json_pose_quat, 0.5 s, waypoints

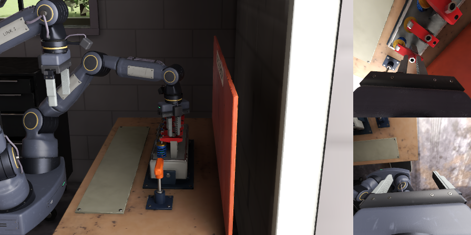R 309 -276 437, 0 0 -100, 0 -100 0, 110. L 603 106 189, 0 0 -100, 88 47 0, 22. Base. Camera 672 -1368 738, -4 95 -32, 100 4 -1
{"right": {"position": [0.309, -0.276, 0.437], "rotation": [0.000, 1.000, 0.000, -0.001], "gripper": 0.110}, "left": {"position": [0.603, 0.106, 0.189], "rotation": [0.000, -0.515, -0.857, -0.001], "gripper": 0.022}, "base": [0.000, 0.000, 0.000]}

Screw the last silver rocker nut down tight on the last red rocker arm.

{"left": {"position": [0.603, 0.107, 0.189], "rotation": [0.002, -0.180, -0.984, 0.000], "gripper": 0.000}}
